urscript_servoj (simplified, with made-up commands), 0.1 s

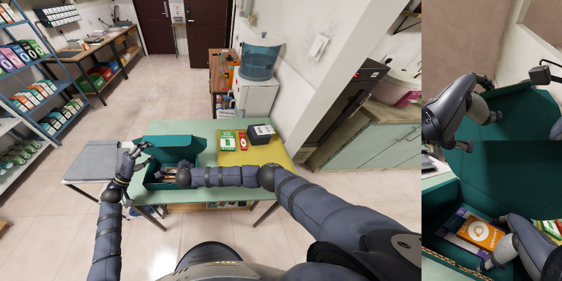R joints 49 6 -90 82 9 -70 100, 507 96 816, 7 20 -98, 99 -10 5, 96, tips 16 -12 123, 24 106 124, 6 107 125, -10 40 66, -22 39 60. L joints 0 7 14 88 131 -60 -101, 531 199 1003, 69 -70 -15, -19 2 -98, 57, tips 14 -13 125, 25 -85 125, 9 -84 126, -10 -42 61, -22 -40 55. Torso joints 778. Base. Head -8 48. Camera 126 -12 1488, 66 -9 -74, -13 -99 0
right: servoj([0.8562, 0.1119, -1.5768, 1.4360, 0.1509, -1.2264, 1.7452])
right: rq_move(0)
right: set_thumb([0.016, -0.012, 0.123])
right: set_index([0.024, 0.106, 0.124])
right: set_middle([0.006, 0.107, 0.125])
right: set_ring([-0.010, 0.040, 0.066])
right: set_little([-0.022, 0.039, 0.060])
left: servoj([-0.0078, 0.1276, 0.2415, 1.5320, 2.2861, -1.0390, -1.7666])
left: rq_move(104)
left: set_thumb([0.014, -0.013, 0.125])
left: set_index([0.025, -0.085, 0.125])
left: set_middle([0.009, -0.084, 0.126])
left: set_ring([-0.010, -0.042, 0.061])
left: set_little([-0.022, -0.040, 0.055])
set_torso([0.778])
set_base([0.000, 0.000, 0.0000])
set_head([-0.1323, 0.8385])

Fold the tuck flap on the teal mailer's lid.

right: servoj([0.8523, 0.1080, -1.5734, 1.4080, 0.1805, -1.2017, 1.7308])
right: rq_move(20)
right: set_thumb([0.015, -0.010, 0.124])
right: set_index([0.024, 0.106, 0.125])
right: set_middle([0.006, 0.103, 0.127])
right: set_ring([-0.010, 0.041, 0.065])
right: set_little([-0.021, 0.039, 0.060])
left: servoj([-0.1030, 0.2462, 0.2087, 1.6773, 2.2650, -0.8510, -1.5925])
left: rq_move(0)
left: set_thumb([0.015, 0.008, 0.124])
left: set_index([0.022, -0.103, 0.124])
left: set_middle([0.006, -0.110, 0.122])
left: set_ring([-0.010, -0.041, 0.065])
left: set_little([-0.021, -0.039, 0.058])
set_base([0.000, 0.000, 0.0003])
set_head([-0.1307, 0.8383])
